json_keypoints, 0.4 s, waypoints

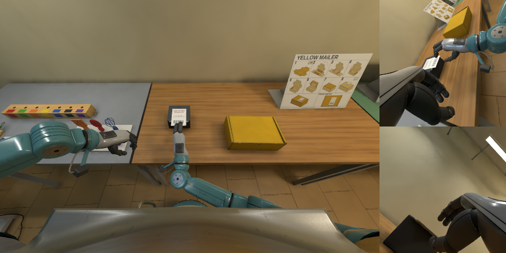R 464 51 86, 91 1 -42, 42 0 91, 35, tips 15 22 124, 21 72 125, 4 72 125. L 340 241 132, 0 0 -100, -71 71 0, 20, tips 15 -29 124, 21 -64 125, 4 -64 125. Base. Head 0 55. Camera 127 0 592, 58 0 -82, 0 -100 0
{"right": {"points": [355.2, 49.6, 137.0, 452.5, 50.7, 61.5, 475.6, 50.7, 111.4], "thumb": [15.4, 21.9, 124.1], "index": [21.1, 71.8, 125.2], "middle": [4.2, 71.9, 125.4]}, "left": {"points": [340.0, 240.9, 252.1, 326.1, 255.0, 132.1, 354.6, 226.7, 132.2], "thumb": [15.3, -29.0, 124.0], "index": [21.1, -64.1, 125.5], "middle": [3.8, -64.2, 125.1]}, "base": [0.0, 0.0, 0.000], "head": [-0.001, 0.956]}

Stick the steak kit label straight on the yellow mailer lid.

{"right": {"points": [401.4, 49.6, 127.8, 498.5, 50.7, 52.1, 521.8, 50.7, 102.3], "thumb": [15.5, 21.8, 124.1], "index": [21.2, 72.2, 125.3], "middle": [4.2, 72.7, 125.1]}, "left": {"points": [340.0, 240.9, 252.1, 326.0, 255.2, 132.1, 354.8, 226.5, 132.2], "thumb": [15.5, -28.7, 124.0], "index": [21.1, -64.7, 125.1], "middle": [4.2, -64.3, 125.2]}, "base": [0.0, -0.1, 0.000]}
